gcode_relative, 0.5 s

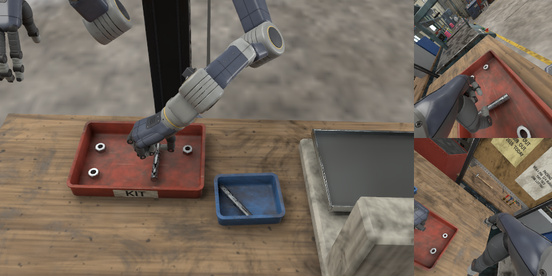R 561 -190 314, 0 0 -100, 100 0 0, 96, tips 15 -12 123, 21 106 124, 4 106 125, -13 107 122, -28 104 102. L 571 29 52, -1 0 -100, 0 100 0, 16, tips 17 -26 106, 18 -69 108, 6 -43 74, -10 -40 66, -22 -39 59. Camera 1160 158 756, -67 0 -74, -2 100 1

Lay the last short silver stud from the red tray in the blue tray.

T2 G91 G1 X1.2 Y1.7 Z-28.4 A0.0 B0.0 C0.0 S15.4
